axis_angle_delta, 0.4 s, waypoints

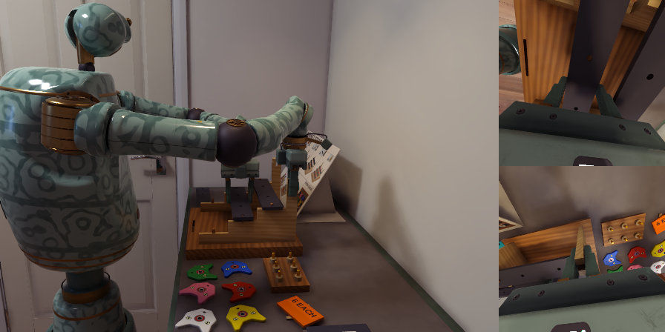R 557 -102 188, 0 0 -100, -14 -99 0, 12. L 443 39 125, 0 1 -100, 99 -14 0, 55. Base. Camera 201 -1038 504, 24 94 -24, 97 -24 2

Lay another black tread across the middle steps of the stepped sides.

right position: 0.0 -0.2 -0.5; rotation: -0.11 0.70 0.70 0.3; gripper: 0.0
left position: 0.1 0.2 -1.8; rotation: -0.96 0.22 0.18 0.5; gripper: 4.4
base: 0.0 0.0 0.0
